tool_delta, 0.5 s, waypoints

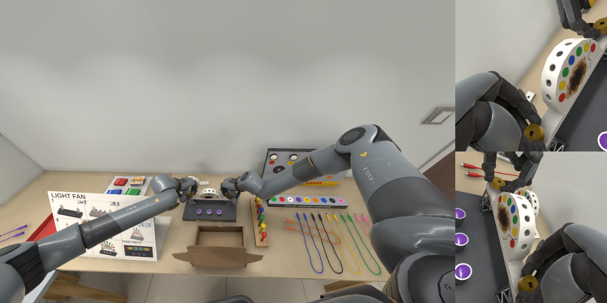R 5 671 418, 1 100 -1, -71 1 70, 17, tips 17 29 123, 25 63 124, 6 62 124, -13 42 57. L -184 670 423, -1 100 -1, -46 -1 -89, 17, tips 16 -30 123, 25 -63 124, 6 -63 124, -13 -41 58. Base. Camera 782, 0 67 74, 100 0 0

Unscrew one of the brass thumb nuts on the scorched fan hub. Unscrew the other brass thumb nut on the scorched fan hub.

R498500501500501369485t502519494i499492498m500493497r500501499 L500498499500500369486t503480493i499512496m500508497r500500500 B500500501
